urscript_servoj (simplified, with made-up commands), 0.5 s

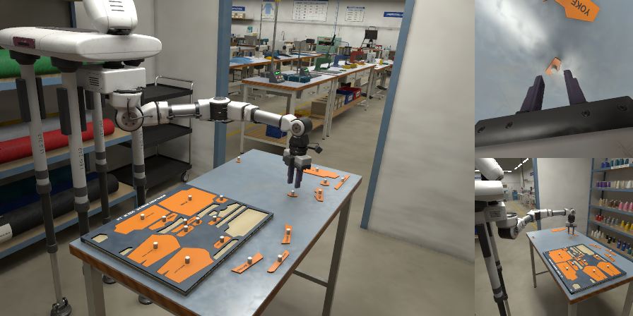R joints -52 94 94 59 84 89 111, 851 250 57, -1 0 -100, 88 -47 0, 34. Torso joints 598. Base. Camera 1305 -954 622, -48 81 -35, 85 53 6
servoj([-0.9007, 1.6467, 1.6360, 1.0245, 1.4672, 1.5613, 1.9441])
rq_move(177)
set_torso([0.598])
set_base([0.000, 0.000, 0.0000])

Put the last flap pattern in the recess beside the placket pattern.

servoj([-0.8959, 1.5973, 1.6642, 1.0191, 1.4944, 1.5120, 1.9456])
set_base([0.000, 0.000, -0.0001])
